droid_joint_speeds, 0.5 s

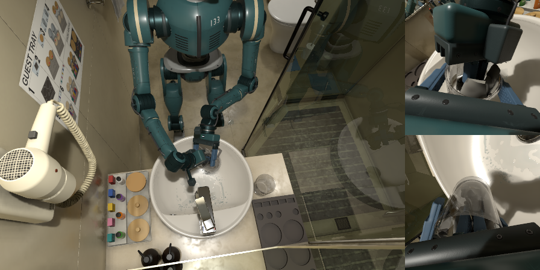R joints 46 5 -31 59 68 -93 16, 518 -3 909, -22 64 -74, 13 -73 -67, 6. L joints 19 5 -47 101 -18 -61 1, 529 -20 930, 84 -21 -50, -49 -67 -55, 89. Torso joints 464. Base. Camera 854 -99 1912, -41 8 -91, 13 99 3

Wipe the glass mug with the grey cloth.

[-0.30, -0.09, 0.42, 0.24, -0.05, 0.22, 1.91, 0.98, 0.00, 0.00, 0.00, 0.00, 0.00, 0.00, 0.00, 0.28, 0.000, 0.000, 0.000, 0.000]
